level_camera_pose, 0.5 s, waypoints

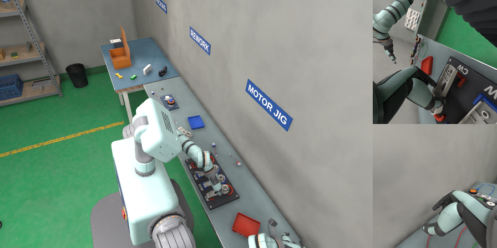R 410 919 312, 47 62 63, 80 0 -60, 23, tips 13 15 104, 13 64 105, 6 36 62. L 163 1036 578, 33 93 14, -40 0 92, 14, tips 13 -21 104, 13 -56 105, 6 -38 53. Base. Camera 1080, 0 70 71, 100 0 0
R602730328547562563580500440023t500500500i500500500m500500500 L541759394533593514460500592014t500500500i500500500m500500500 B500500500

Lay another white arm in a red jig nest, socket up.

R603730328547562563580500440023i500499500 L545762396533593514460500592000t501486496i502513496
